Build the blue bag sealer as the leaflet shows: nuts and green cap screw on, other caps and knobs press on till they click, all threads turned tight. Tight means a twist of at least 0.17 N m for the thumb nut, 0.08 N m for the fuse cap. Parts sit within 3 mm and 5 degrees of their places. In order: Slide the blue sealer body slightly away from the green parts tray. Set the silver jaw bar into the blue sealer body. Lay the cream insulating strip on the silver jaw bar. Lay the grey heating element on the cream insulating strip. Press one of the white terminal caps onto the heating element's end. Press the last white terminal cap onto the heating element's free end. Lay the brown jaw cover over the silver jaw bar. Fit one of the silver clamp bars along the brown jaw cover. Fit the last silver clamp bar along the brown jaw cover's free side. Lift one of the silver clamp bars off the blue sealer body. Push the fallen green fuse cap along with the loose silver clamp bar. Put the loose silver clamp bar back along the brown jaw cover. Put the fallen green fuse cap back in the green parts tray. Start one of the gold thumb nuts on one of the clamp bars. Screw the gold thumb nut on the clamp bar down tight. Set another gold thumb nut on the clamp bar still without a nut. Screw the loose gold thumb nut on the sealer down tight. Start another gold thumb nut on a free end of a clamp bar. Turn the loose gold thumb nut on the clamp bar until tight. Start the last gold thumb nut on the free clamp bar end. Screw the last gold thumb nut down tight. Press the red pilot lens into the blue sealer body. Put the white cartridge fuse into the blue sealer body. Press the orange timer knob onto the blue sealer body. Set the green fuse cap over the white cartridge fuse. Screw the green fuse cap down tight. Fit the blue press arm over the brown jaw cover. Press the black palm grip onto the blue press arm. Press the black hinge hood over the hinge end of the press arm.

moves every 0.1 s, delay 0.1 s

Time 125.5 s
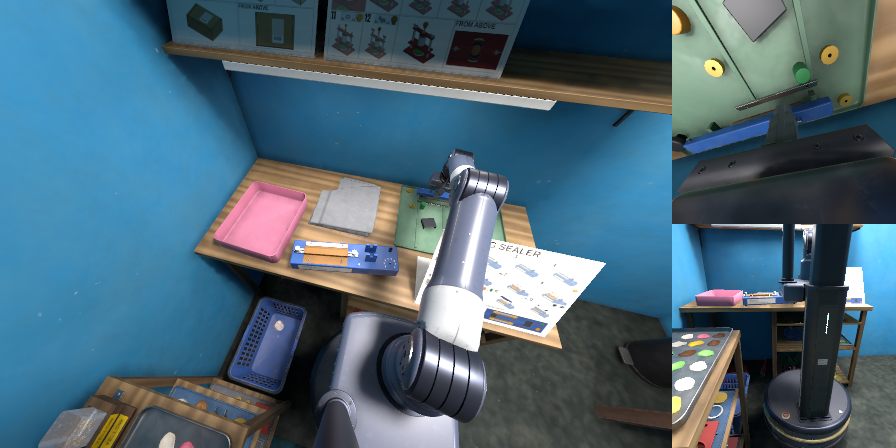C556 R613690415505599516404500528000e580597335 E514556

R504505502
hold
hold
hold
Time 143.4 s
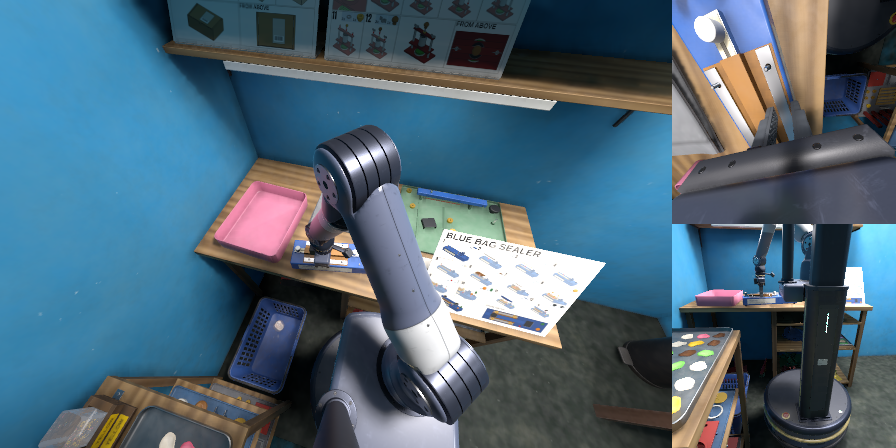C556 R492690337502600505490505401022e507552309 E514556

R500492499
R500478499500501500500
R500470498500511500500
R500473497499530501500
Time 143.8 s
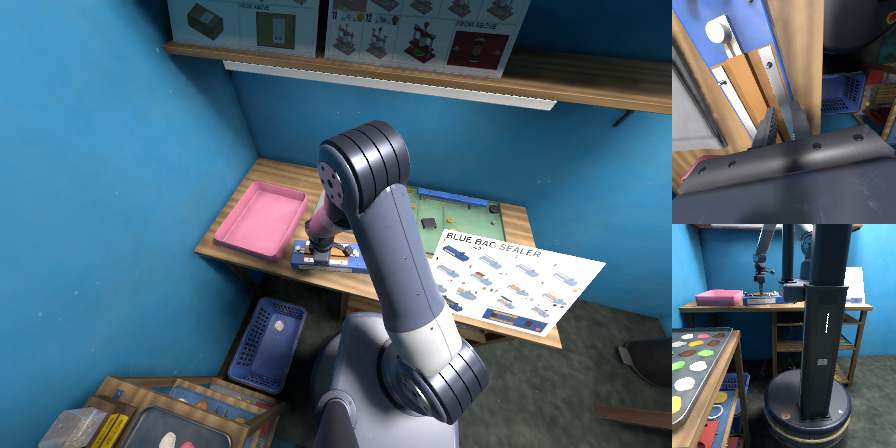C556 R492682337503600505484506401022e510547304 E514556

R500477496498543501500
R500478495498547501500
R499478493499548502500
R499479492500548502500
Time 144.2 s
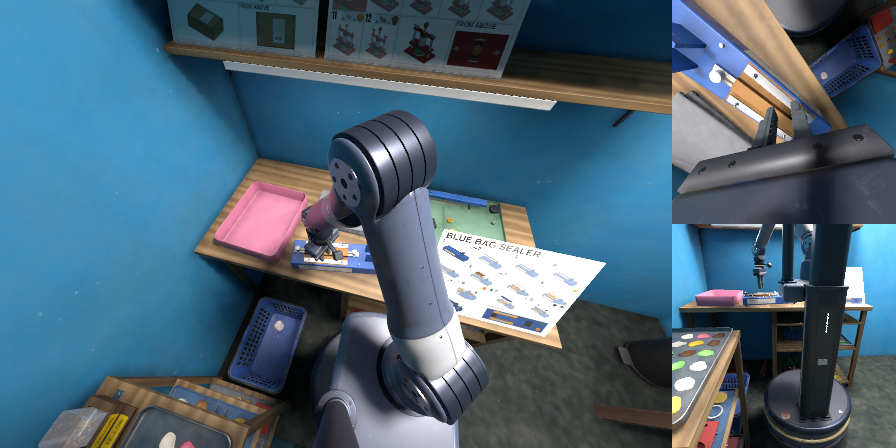C556 R491673335503600501426503433022e513541299 E514556

R498480490500548502500
R498480489499548502500
R498483490499543502500
R499486492500535501500
